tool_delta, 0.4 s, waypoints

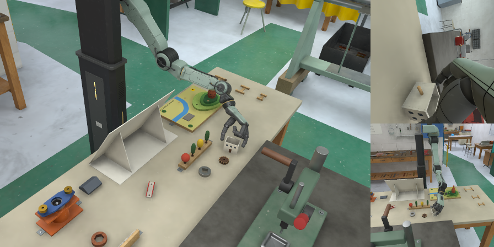R 317 1069 1243, -25 76 -60, 92 0 -38, 59, tips 19 3 149, 20 109 150, 8 53 89, -13 48 79. Base. Camera 1121, 5 62 78, 100 -8 0

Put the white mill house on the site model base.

R502500505500500500499t500502500i500498500m500500500r500500500 B500500500
